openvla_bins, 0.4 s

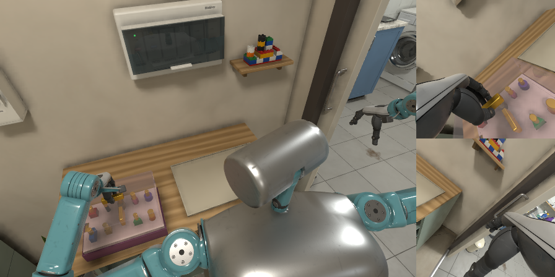R 574 -26 862, 3 75 66, -19 -65 74, 96, tips 15 -12 123, 21 106 124, 4 106 125. L -320 196 777, 5 75 66, 33 61 -72, 11, tips 15 -34 123, 24 -60 125, 6 -60 124. Base. Camera 826, -3 -75 -66

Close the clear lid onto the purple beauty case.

128 128 128 128 128 128 255 128 128 128 128 128 128 128 128 128 124 128 132 125 130 122 0 128 128 128 128 128 128 128 128 128 128 128 128
